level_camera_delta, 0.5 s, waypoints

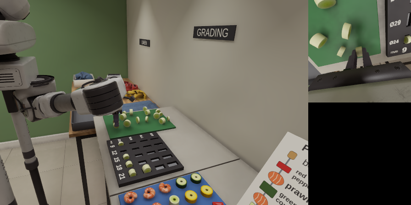R -182 441 839, 0 100 0, 34 0 -94, 17. Base. Camera 492, 1 36 93, 100 -3 0

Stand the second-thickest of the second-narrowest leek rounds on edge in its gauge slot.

R573458378500499500498 B500500500
